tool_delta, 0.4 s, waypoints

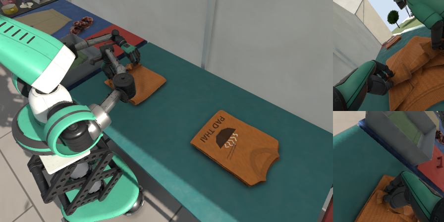R -387 849 974, 25 94 -23, -69 34 64, 1, tips 15 34 124, 21 50 126, 3 50 126, -13 49 122, -28 49 109. L -256 852 1126, 32 91 -28, -67 42 61, 1, tips 18 -42 123, 29 -58 125, 4 -58 126, -12 -54 122, -27 -54 109. Base. Camera 902, -4 77 63, 100 5 0

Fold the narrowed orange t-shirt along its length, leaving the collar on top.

R500491496500500500499t507544475i496474486m503486492r500498499l500500500 L500491496500500500499t503463477i491519491m501515493r500501500l500499500 B500500500
